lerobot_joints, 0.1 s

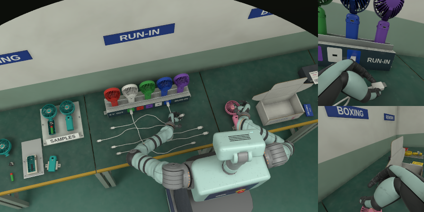R joints 8 40 -31 144 117 126 -96, 392 -248 255, 75 25 -62, 31 -95 -1, 14, tips 13 21 105, 13 58 105, 6 37 62. L joints 36 39 -75 89 144 29 -30, 467 58 46, 19 -80 -58, -97 -24 2, 6, tips 13 -26 104, 14 -51 105, 6 -37 54. Torso joints 373. Base. Camera -228 397 1894, 39 -11 -91, -23 -97 2
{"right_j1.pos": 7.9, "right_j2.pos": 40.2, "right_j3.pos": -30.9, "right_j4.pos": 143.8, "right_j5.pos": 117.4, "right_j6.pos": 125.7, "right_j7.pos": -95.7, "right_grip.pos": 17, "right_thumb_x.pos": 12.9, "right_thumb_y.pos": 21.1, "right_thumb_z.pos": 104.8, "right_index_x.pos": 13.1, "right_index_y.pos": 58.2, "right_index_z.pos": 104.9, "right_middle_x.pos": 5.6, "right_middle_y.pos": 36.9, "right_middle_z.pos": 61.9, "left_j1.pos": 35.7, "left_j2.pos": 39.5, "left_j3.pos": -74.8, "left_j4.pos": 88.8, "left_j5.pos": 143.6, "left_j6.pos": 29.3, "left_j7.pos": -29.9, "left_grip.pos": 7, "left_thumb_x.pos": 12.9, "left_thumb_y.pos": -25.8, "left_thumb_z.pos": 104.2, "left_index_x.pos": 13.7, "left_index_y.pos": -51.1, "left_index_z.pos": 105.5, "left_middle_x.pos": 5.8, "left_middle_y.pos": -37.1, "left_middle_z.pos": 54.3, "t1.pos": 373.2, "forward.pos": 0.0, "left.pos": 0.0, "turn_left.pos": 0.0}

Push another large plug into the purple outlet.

{"right_j1.pos": 8.0, "right_j2.pos": 40.2, "right_j3.pos": -30.9, "right_j4.pos": 143.8, "right_j5.pos": 117.4, "right_j6.pos": 125.9, "right_j7.pos": -95.9, "right_grip.pos": 17, "right_thumb_x.pos": 13.0, "right_thumb_y.pos": 21.1, "right_thumb_z.pos": 104.9, "right_index_x.pos": 13.0, "right_index_y.pos": 58.1, "right_index_z.pos": 104.9, "right_middle_x.pos": 5.5, "right_middle_y.pos": 37.2, "right_middle_z.pos": 61.1, "left_j1.pos": 33.5, "left_j2.pos": 41.0, "left_j3.pos": -73.5, "left_j4.pos": 94.0, "left_j5.pos": 141.4, "left_j6.pos": 41.6, "left_j7.pos": -32.4, "left_grip.pos": 0, "left_thumb_x.pos": 13.9, "left_thumb_y.pos": -34.8, "left_thumb_z.pos": 101.2, "left_index_x.pos": 14.7, "left_index_y.pos": -41.1, "left_index_z.pos": 102.5, "left_middle_x.pos": 5.8, "left_middle_y.pos": -38.1, "left_middle_z.pos": 53.3, "t1.pos": 372.6, "forward.pos": 0.0, "left.pos": 0.0, "turn_left.pos": 0.0}
